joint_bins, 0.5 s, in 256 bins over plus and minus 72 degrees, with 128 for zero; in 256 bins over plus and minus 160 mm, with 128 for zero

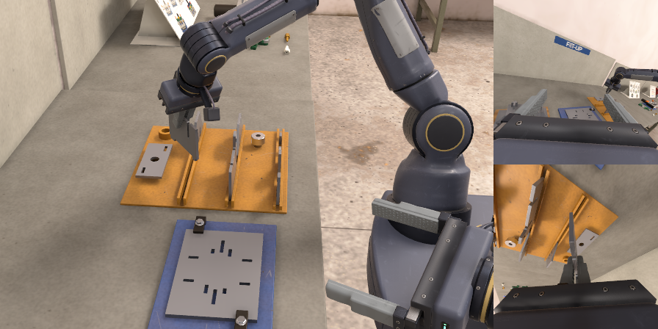R joints 0 32 17 89 -63 68 95, 560 -249 163, 29 -40 -87, 81 59 0, 6. L joints 38 -32 -31 134 61 84 72, 262 309 323, 88 -47 -7, -44 -86 26, 110. Torso joints 506. Base. Camera 356 801 736, 5 -84 -54, -100 -7 2

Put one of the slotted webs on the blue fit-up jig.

128 124 131 137 126 119 119 0 128 128 128 128 128 128 128 255 128 128 128 128
